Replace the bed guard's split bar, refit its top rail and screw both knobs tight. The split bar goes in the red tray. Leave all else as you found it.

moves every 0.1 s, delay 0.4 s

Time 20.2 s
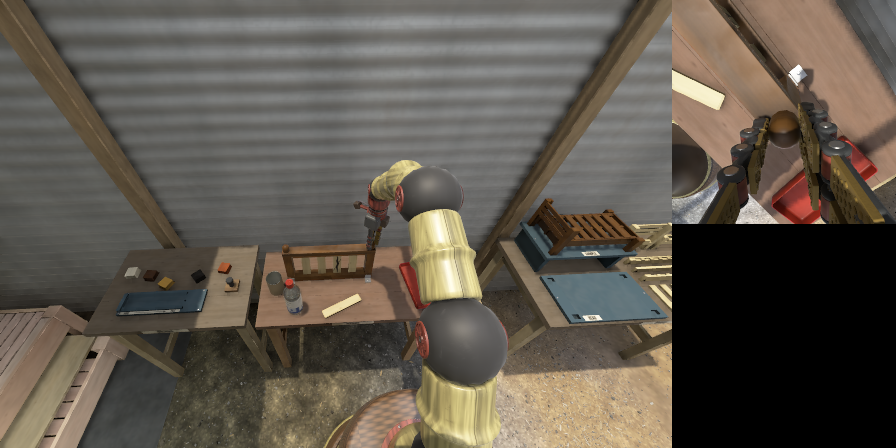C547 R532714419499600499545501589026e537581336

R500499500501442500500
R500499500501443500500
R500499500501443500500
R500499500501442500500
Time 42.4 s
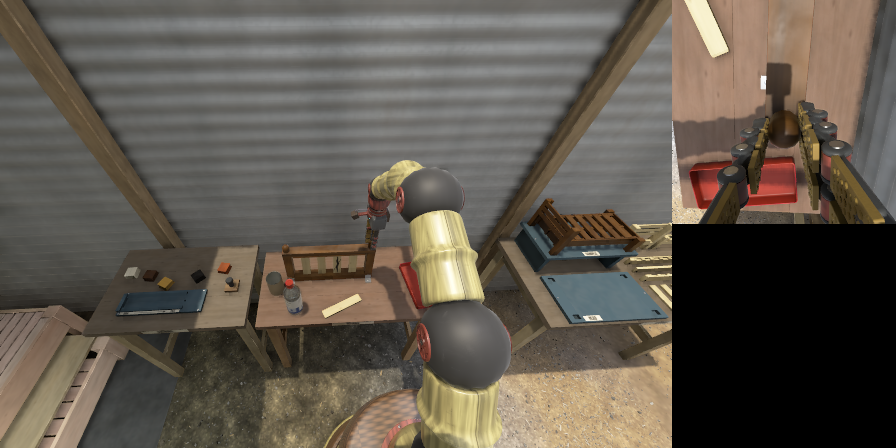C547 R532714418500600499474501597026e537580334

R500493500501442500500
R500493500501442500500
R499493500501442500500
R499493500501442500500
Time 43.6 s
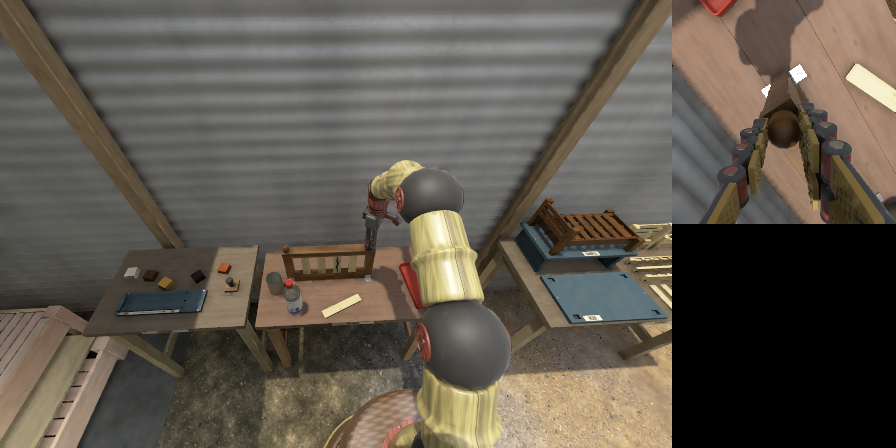C547 R533714418500600499463499407026e537580334

R499493499501443500500
R499493499501444500500
R499493498501453501500
R499493498501465501500
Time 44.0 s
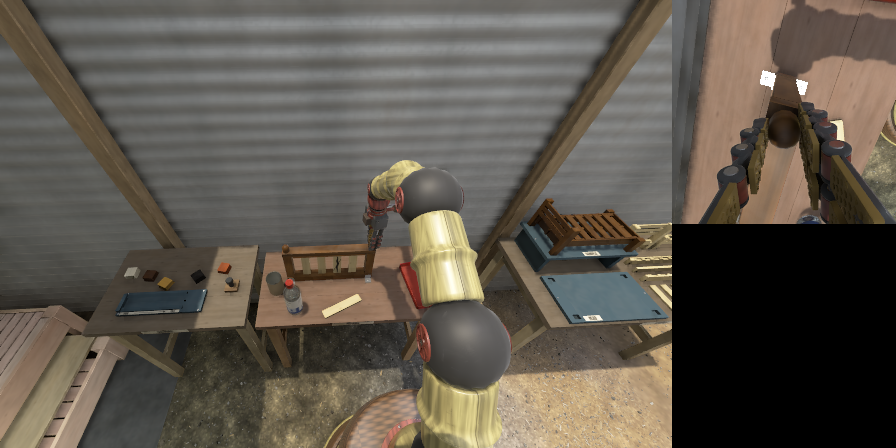C547 R533714418500600499535499406026e537580334

R499493498501480501500
Re499499509
hold
hold
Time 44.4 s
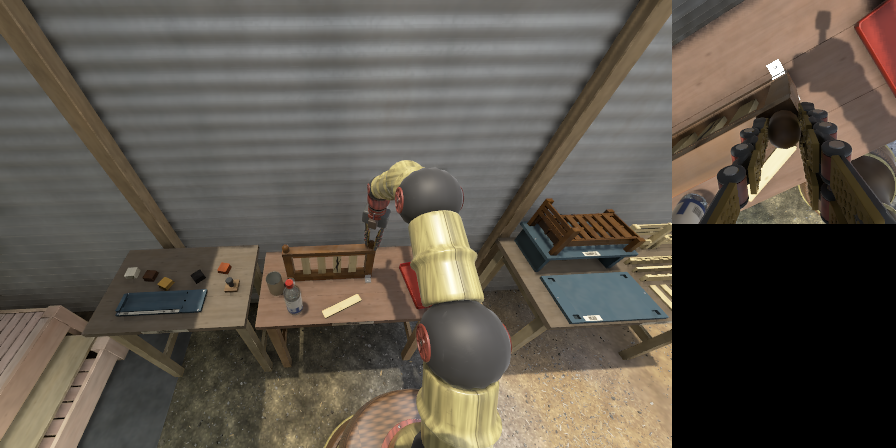C547 R533714418500600499594499467026e537580334

hold
R500493498500501501511
R500493498500502501500
hold
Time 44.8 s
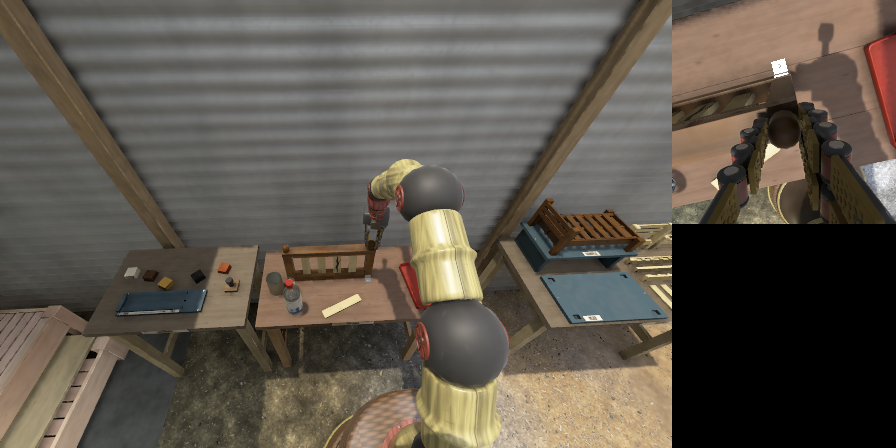C547 R532714418500600500599500484026e537579334

R500493498500503501500
R500498497500509500500
R500504498499518500500
R500503500500534501500
R501501499500549501500
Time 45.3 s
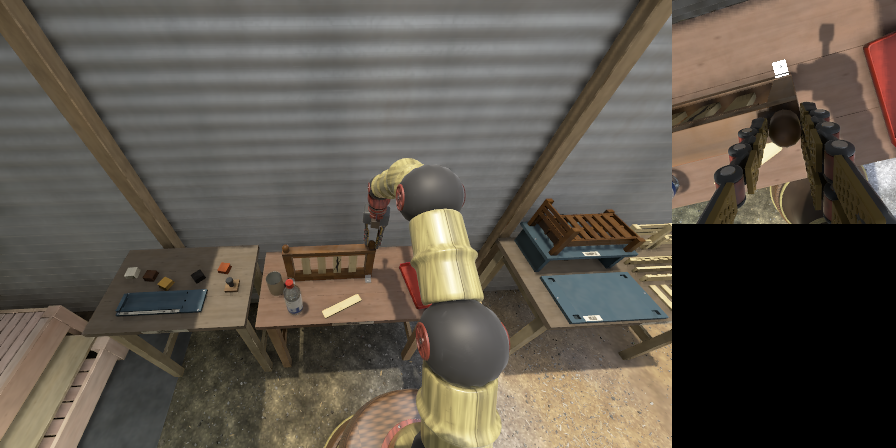C547 R532712419500600500599500483032e537579334

R501499498500556500500
R501498498499557500500
R500499498500558501500
R500500499500558501500
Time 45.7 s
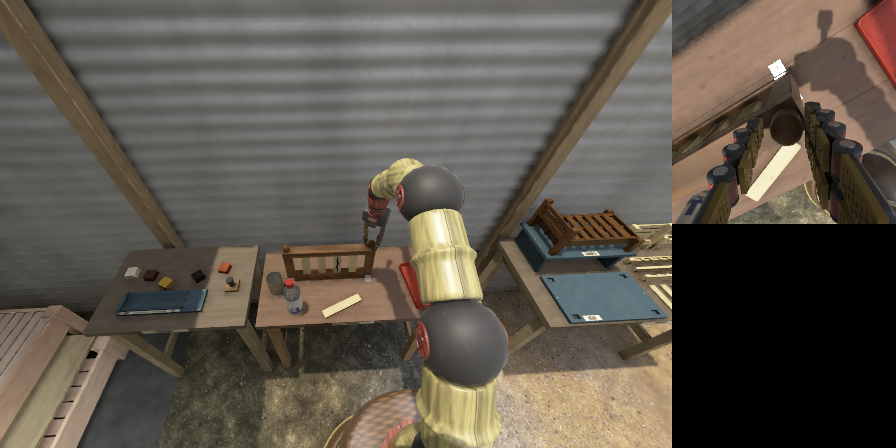C547 R532713419500600500586500449037e537579335

R501500499500558500500
R501499499499557500500
R500499499500557500500
R500499499500558501500
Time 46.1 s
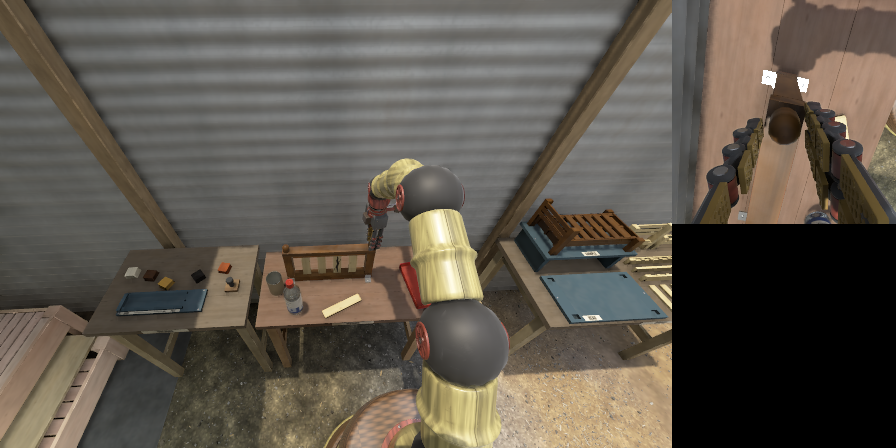C547 R532713419500600500520500402037e537579335

R500499498500558501500
R501498499500558501500
R501498499500557500500
R501499499499557500500
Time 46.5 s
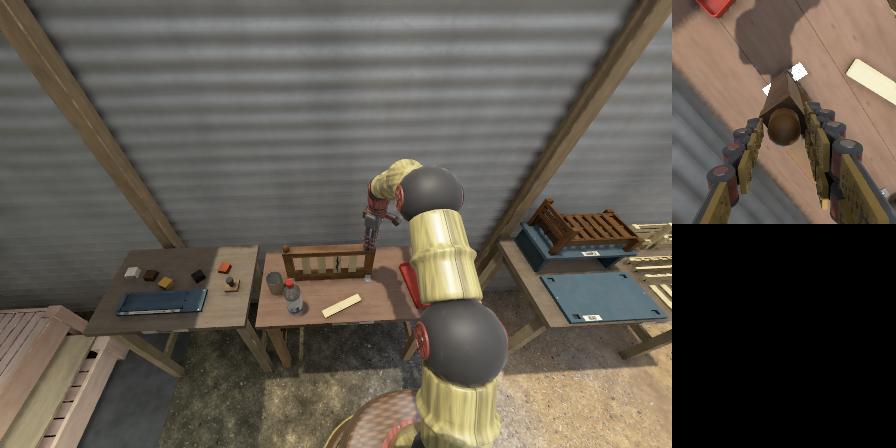C547 R532713419500600500441500419037e537580335

R500499499499558501500
R500498499500558501500
R501498499500558500500
R501498498500557500500
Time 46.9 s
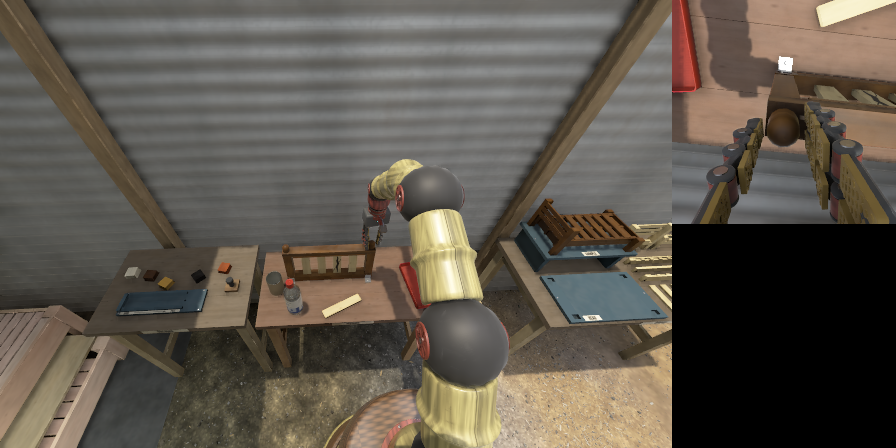C547 R532713419500600500401500489037e537580335

R500498499500557500500
R500498499500558501500
R500499499500558501500
R501499499500558500500
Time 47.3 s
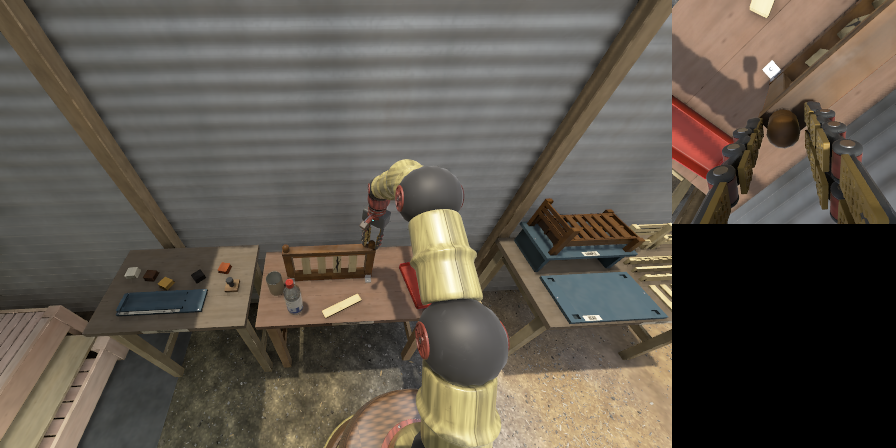C547 R533713419500600500426500567037e537580335

R501498499500557500500
R500498499500557501500
R500498499500558501500
R500498499500557500500
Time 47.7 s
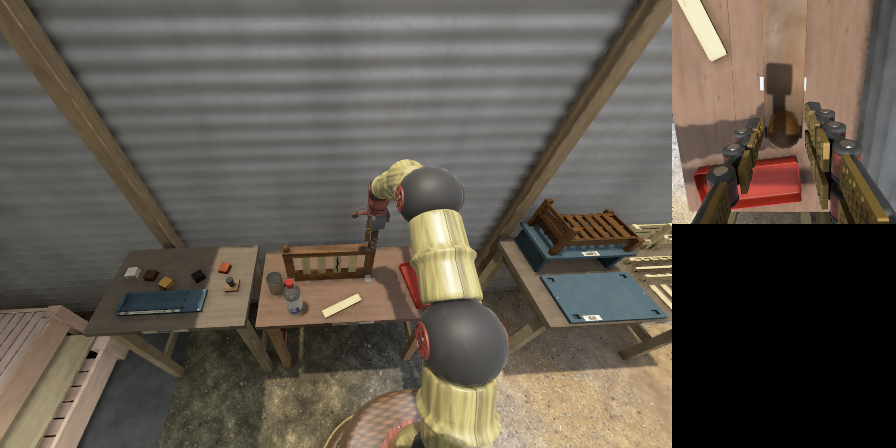C547 R532714419500600500500500600037e537580335

R501498499500549500500
R500498499500539500480
R500498499500523500500
R500498499500509500500
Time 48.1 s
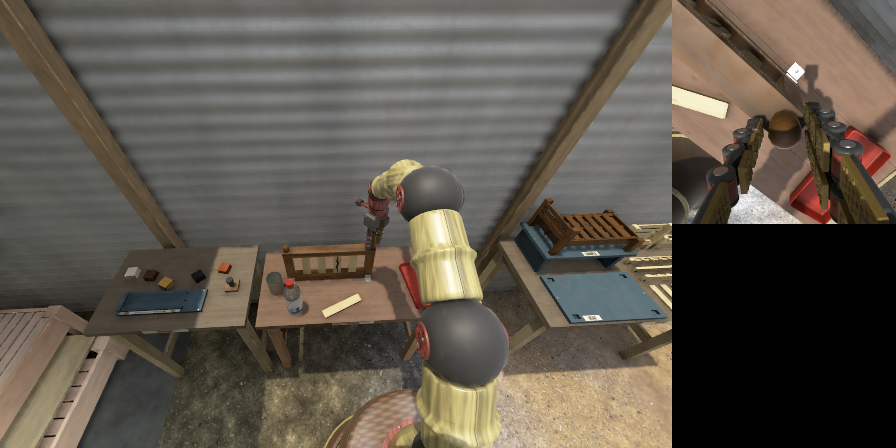C547 R532713419500600500574500568037e537580335

hold
hold
hold
hold
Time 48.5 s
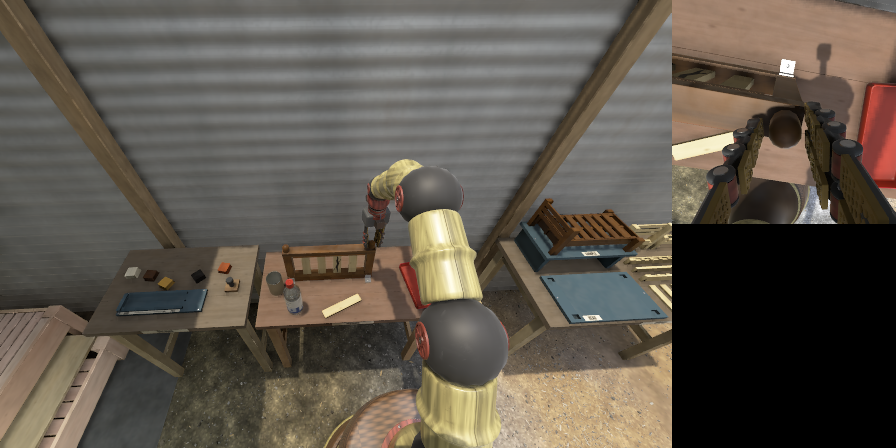C547 R532713419500600500596500527037e537580335

hold
hold
hold
R500498499500490500500
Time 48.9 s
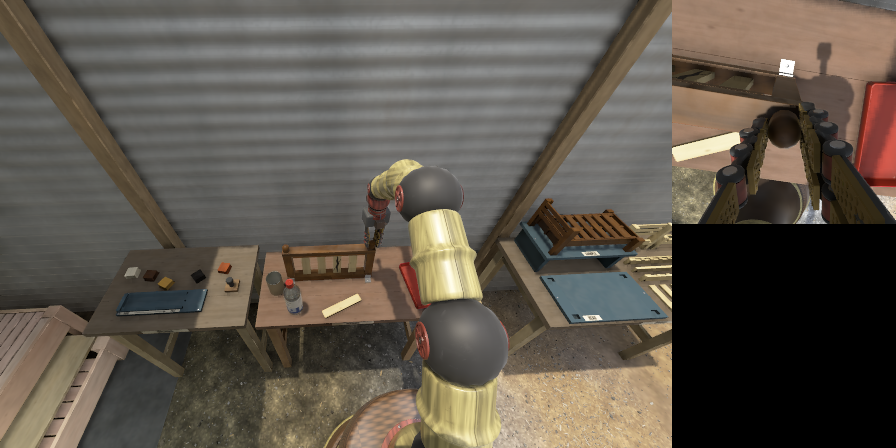C547 R532713419500600500596500526027e537580335

R500497499500478500500
R500497499500465500500
R500496499500456500500
R500495499501451500500
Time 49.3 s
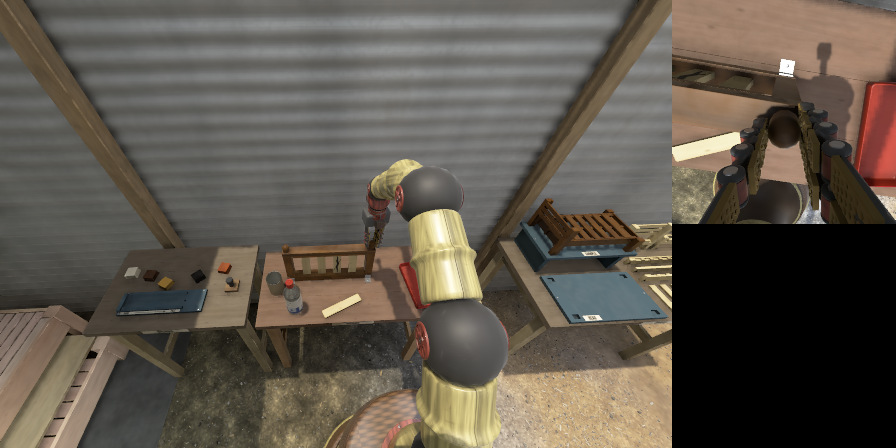C547 R532713419500600500596500528027e537580335

R500495499501450500500
R500495499500449500500
R501497499500449500500
R501498499500450500500
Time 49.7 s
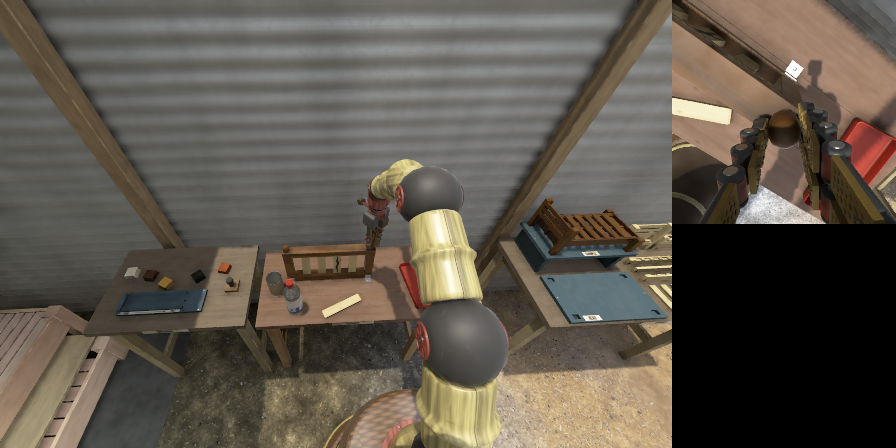C547 R532713419500600500568500573026e537580335

R501498499501450500500
R501498499501449499500
R501498499500449499500
R500498499500450499500
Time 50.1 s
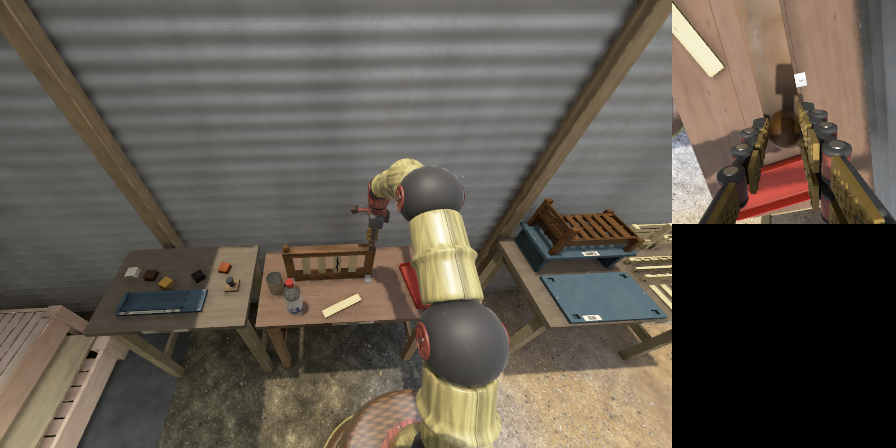C547 R532712419500600500502500600026e537580335

R500498499500450500500
R500498499500449500500
R501498499500451500500
R501498499500460500500
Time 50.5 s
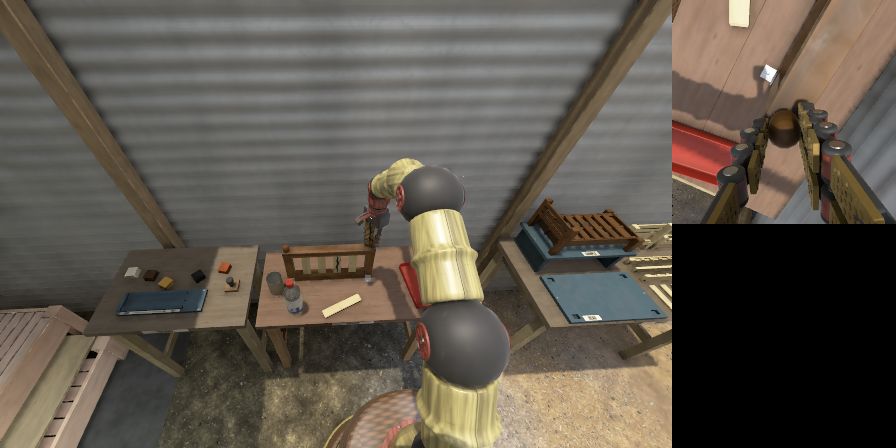C547 R533712419500600500435500576026e537579335

R501499499500471500500
R500499499501484500500
hold
R500498498500499500500
